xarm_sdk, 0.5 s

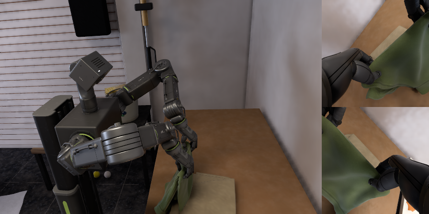R 424 -76 221, -21 0 -98, 98 1 -21, 5, tips 16 34 103, 17 53 105, 4 51 105, -11 48 103, -23 48 92. L 434 77 221, -21 3 -98, -97 15 21, 1, tips 15 -37 102, 16 -52 106, 3 -49 105, -11 -45 103, -23 -45 92. Base. Camera 505 -850 888, -17 89 -43, 99 15 -8
right.set_servo_cartesian([424.0, -75.7, 220.8, -168.0, -0.1, 90.5])
right.set_gripper_position(52)
right.move_thumb(15.6, 34.3, 103.0)
right.move_index(17.5, 52.9, 105.5)
right.move_middle(3.6, 50.8, 104.8)
right.move_ring(-11.0, 48.3, 103.1)
right.move_little(-23.3, 48.4, 92.1)
left.set_servo_cartesian([434.4, 76.9, 221.4, 167.9, 0.0, -98.6])
left.set_gripper_position(14)
left.move_thumb(15.0, -37.0, 101.8)
left.move_index(16.2, -52.3, 105.9)
left.move_middle(2.7, -49.5, 105.0)
left.move_ring(-10.7, -45.0, 102.6)
left.move_little(-23.5, -45.5, 92.0)
base.move(0.0, 0.0, 0.0)

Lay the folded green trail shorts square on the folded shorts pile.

right.set_servo_cartesian([430.7, -75.8, 212.5, -167.2, -0.1, 90.6])
right.set_gripper_position(0)
right.move_thumb(16.6, 58.9, 90.5)
right.move_index(16.9, 36.2, 99.3)
right.move_middle(3.8, 44.3, 102.0)
right.move_ring(-10.7, 47.1, 102.3)
right.move_little(-23.3, 47.4, 92.1)
left.set_servo_cartesian([441.1, 76.5, 212.9, 167.3, 0.1, -98.5])
left.set_gripper_position(0)
left.move_thumb(16.1, -56.6, 91.1)
left.move_index(16.9, -34.7, 98.6)
left.move_middle(3.6, -41.5, 101.2)
left.move_ring(-10.4, -44.0, 101.8)
left.move_little(-23.5, -45.4, 92.0)
base.move(0.1, 0.0, 0.0)
